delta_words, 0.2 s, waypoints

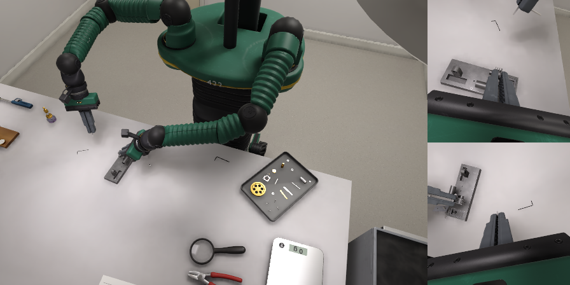R -482 865 649, 3 94 -35, -99 0 -10, 2. L -357 926 585, -66 71 23, 33 0 94, 6. Base. Camera 985, 0 83 56, 100 0 0

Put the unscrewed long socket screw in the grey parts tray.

R right 0 open 1 L up 2 ccw 3 close 2 B500500500
